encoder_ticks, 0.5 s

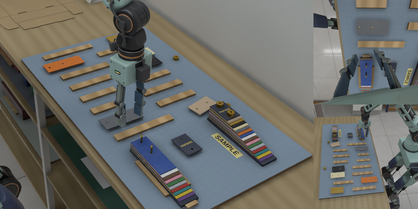R joints 4 35 -38 114 32 41 12, 391 -256 106, 0 -1 -100, 96 28 0, 55. Torso joints 396. Base. Camera -142 -1113 894, 47 65 -60, 83 -55 5
2099,2448,1619,3349,2415,2512,2180,55,396,0,0,2048

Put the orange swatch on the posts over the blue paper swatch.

1921,2345,1671,3499,2348,2427,2137,55,397,0,0,2048
